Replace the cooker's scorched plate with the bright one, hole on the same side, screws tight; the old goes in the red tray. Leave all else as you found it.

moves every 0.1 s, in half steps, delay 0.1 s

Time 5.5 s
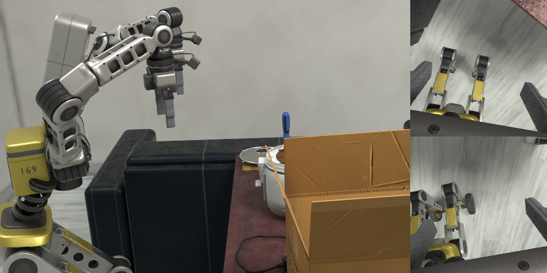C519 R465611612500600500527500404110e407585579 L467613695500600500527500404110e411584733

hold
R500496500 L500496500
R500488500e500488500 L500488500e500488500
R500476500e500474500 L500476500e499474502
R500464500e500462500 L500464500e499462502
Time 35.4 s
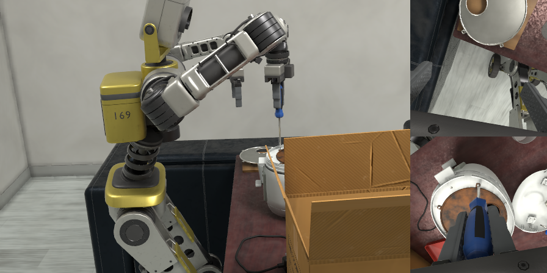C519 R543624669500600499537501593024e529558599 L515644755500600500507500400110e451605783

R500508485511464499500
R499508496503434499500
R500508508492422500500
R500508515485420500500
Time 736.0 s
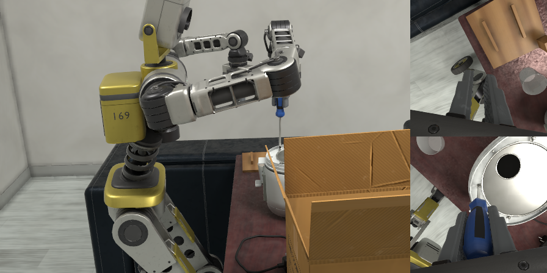C519 R544623668498600502575503434024e538583596 L518643754499600500572500431015e453599783

R490512512488518492500
R493510510491514495500
R499510502498524499500
R505510491507544504500
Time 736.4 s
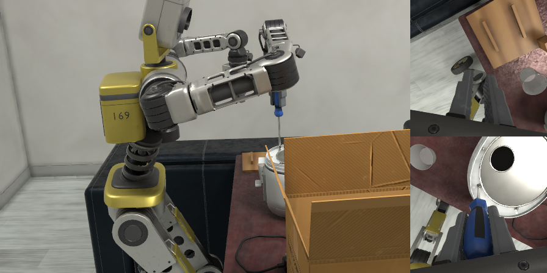C519 R543623670502600497563496423024e537580600 L518643754499600500572500431015e453599783

R507510485513566506500
R505510489507588504500
R501512496499604502500
R496512499498610499500
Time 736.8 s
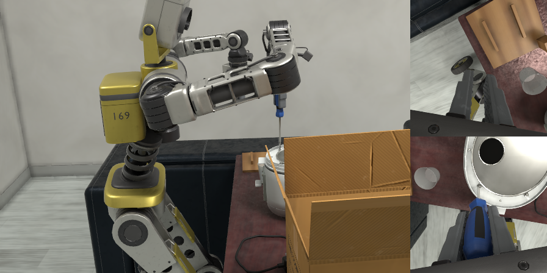C519 R544623667499600503523503403024e537581595 L518643754499600500572500431015e453599783

R496512499498610499500e494480498
R496512499499610502500e494478500
R497512501499612502500
R496512501500612500500
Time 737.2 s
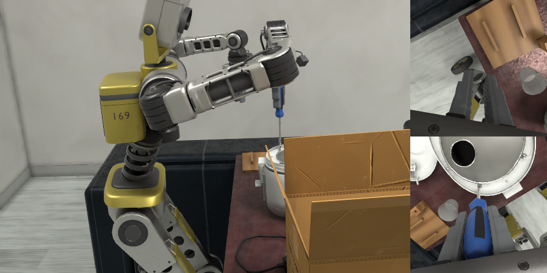C519 R543623668502600502438502422024e535575595 L518643754499600500572500431015e453599783

R497512501500610500500
R497512501499610502500
R499512502499612502500
R499512502498612499500
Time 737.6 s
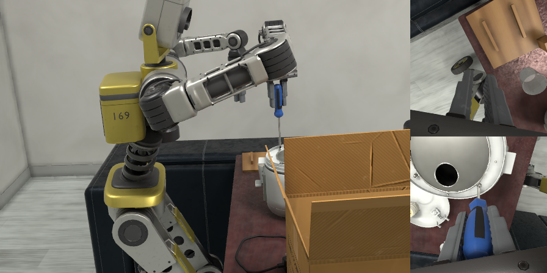C519 R543623668502600500402502481024e534572596 L518643754499600500572500431015e453599783

R499512504498610499500e490476512
R499512504500610500500e488476511
R501512503500610500500e489480509
R501512503500610500500e491482510
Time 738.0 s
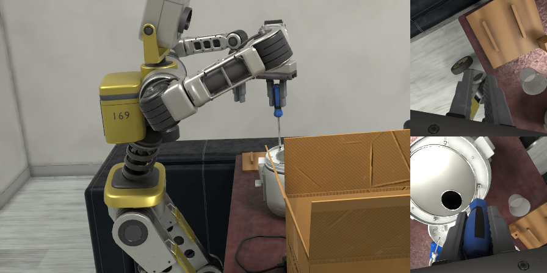C519 R543623668502600498425503566024e531566599 L518643754499600500572500431015e453599783

R501512503500610500500e491482510
R503512503500610500500e491480510
R503512503500612500500
R503512503501612498500
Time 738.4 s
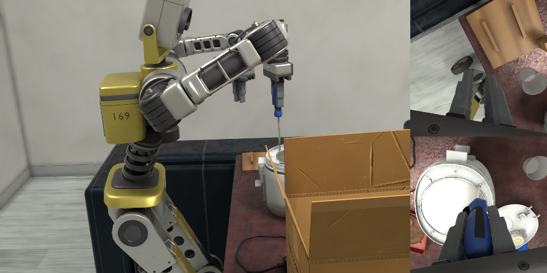C519 R543623669500600497485503599024e530562600 L518643754499600500572500431015e453599783

R504512501501612498500
R504512501501612498500
R504512501501610498500
R504512499501598498500
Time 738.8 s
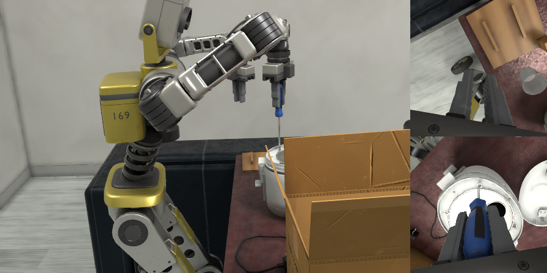C519 R543624669498600497562504579024e527557602 L518643754499600500572500431015e453599783

R504512499500580500500
R504512499500548500500
R502512501
hold
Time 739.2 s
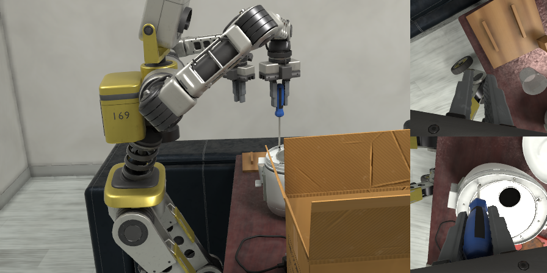C519 R544624669497600498594504534024e524554603 L518643754499600500572500431015e453599783

hold
R502504501501492498500
R502498501501476498500
R500496500502450501500
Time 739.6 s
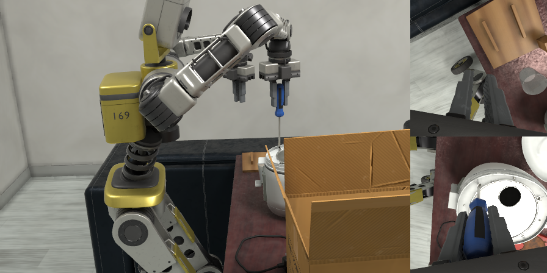C519 R544624669497600498592503538024e524554602 L518643754499600500572500431015e453599783

R498498499503424503500
R501500498504406501500
R501500498504396501500
R499498497504390501500
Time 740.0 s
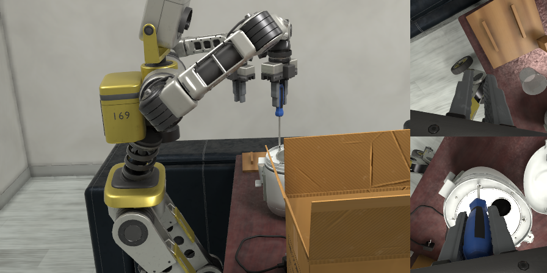C519 R544623669497600499563503577024e527558600 L518643754499600500572500431015e453599783

R499500497504390501500e511522491
R499500497504390501500
R499500497504390501500
R501500496504390499500
